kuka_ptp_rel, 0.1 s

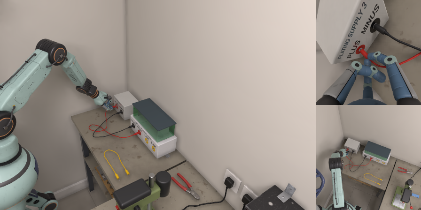R joints -30 50 95 -101 24 -58, 585 257 53, 61 -6 -79, -79 -4 -61, 14, tips 0 29 102, 8 1 144, -8 2 144. Torso joints 280. Camera 50 -990 1047, 48 66 -58, 83 -55 6

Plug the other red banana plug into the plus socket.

PTP_REL {A1 0.16, A2 0.20, A3 -0.67, A4 0.96, A5 -0.18, A6 -1.18}
GRIP(21.6)
